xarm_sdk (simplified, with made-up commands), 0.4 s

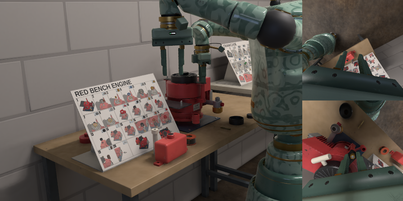R 343 -153 980, 0 0 -100, -20 98 0, 22. L 468 399 1111, 1 -1 -100, 100 10 0, 34. Base. Camera 458 1359 1263, 8 -97 -24, -100 -7 -5
right.set_servo_cartesian([343.0, -153.1, 980.0, -179.8, 0.2, -168.8])
right.set_gripper_position(170)
left.set_servo_cartesian([468.0, 399.4, 1111.1, 179.7, 0.4, 95.5])
left.set_gripper_position(266)
base.move(0.0, 0.0, 0.0)

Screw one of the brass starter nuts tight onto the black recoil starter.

right.set_servo_cartesian([342.3, -152.8, 980.6, -179.8, 0.2, -168.0])
right.set_gripper_position(0)
left.set_servo_cartesian([467.9, 399.4, 1111.1, 179.7, 0.4, 95.5])
base.move(0.1, -0.1, 0.0)
